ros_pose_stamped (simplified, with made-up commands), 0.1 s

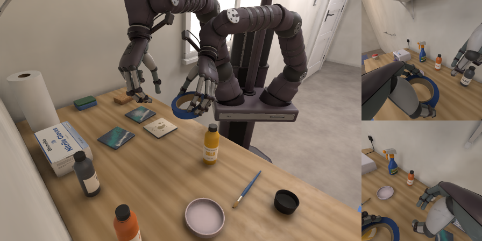R 609 -483 1159, 5 32 -95, 84 -53 -14, 33, tips 15 18 139, 24 65 141, 6 66 140, -9 32 70, -22 32 62. L 558 -389 1114, 23 -52 -82, -94 -33 -5, 98, tips 16 2 141, 21 -106 141, 4 -118 136, -13 -115 135, -28 -109 120. Camera 1143 -385 1427, -83 -2 -56, -3 100 0
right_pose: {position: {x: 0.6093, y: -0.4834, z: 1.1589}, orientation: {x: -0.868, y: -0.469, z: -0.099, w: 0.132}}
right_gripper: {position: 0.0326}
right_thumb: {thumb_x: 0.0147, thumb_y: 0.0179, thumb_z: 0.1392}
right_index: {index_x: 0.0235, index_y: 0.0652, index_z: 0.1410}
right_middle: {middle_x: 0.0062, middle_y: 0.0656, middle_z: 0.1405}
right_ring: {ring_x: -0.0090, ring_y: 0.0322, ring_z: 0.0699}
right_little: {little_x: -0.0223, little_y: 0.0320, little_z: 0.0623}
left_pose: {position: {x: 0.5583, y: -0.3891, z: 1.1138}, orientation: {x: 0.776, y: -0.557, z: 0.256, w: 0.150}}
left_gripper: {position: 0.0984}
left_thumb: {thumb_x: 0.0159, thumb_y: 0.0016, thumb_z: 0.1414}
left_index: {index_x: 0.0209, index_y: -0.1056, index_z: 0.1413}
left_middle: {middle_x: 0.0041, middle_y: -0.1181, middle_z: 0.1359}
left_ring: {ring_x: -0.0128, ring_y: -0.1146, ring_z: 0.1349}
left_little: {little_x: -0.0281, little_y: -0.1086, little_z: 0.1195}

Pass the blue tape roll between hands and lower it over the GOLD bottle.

right_pose: {position: {x: 0.6145, y: -0.5404, z: 1.1670}, orientation: {x: -0.886, y: -0.435, z: -0.104, w: 0.126}}
right_gripper: {position: 0.0325}
right_thumb: {thumb_x: 0.0151, thumb_y: 0.0176, thumb_z: 0.1391}
right_index: {index_x: 0.0234, index_y: 0.0657, index_z: 0.1409}
right_middle: {middle_x: 0.0058, middle_y: 0.0657, middle_z: 0.1406}
right_ring: {ring_x: -0.0090, ring_y: 0.0323, ring_z: 0.0697}
right_little: {little_x: -0.0223, little_y: 0.0320, little_z: 0.0624}
left_pose: {position: {x: 0.5792, y: -0.3488, z: 1.1069}, orientation: {x: 0.762, y: -0.548, z: 0.300, w: 0.173}}
left_gripper: {position: 0.0837}
left_thumb: {thumb_x: 0.0117, thumb_y: -0.0018, thumb_z: 0.1414}
left_index: {index_x: 0.0199, index_y: -0.1014, index_z: 0.1418}
left_middle: {middle_x: 0.0052, middle_y: -0.1134, middle_z: 0.1370}
left_ring: {ring_x: -0.0103, ring_y: -0.1080, ring_z: 0.1359}
left_little: {little_x: -0.0270, little_y: -0.1089, little_z: 0.1193}
